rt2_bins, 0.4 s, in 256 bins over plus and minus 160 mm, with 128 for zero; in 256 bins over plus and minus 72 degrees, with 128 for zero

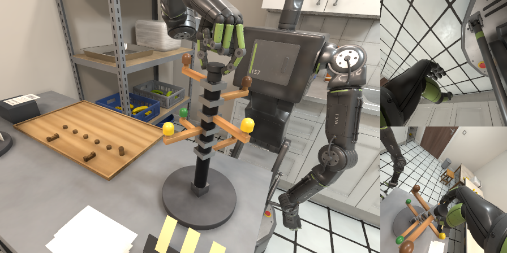R 538 19 1239, 0 3 -100, -9 100 3, 33, tips 15 22 125, 24 70 126, 6 70 126, -10 40 66, -21 39 60. L 43 284 461, -87 4 -49, -47 -39 79, 50, tips 15 -14 125, 21 -79 126, 4 -80 125, -12 -80 122, -28 -82 109. Base. Camera 885 217 1327, -70 -50 -51, -62 78 7

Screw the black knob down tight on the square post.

0 129 128 127 127 128 115 214 130 142 124 127 123 127 128 123 126 128 128 125 128 128 126 128 128 128 128 128 128 123 128 128 128 128 128 128 128 128 128 128 128 128 128 128 128 128 128 128
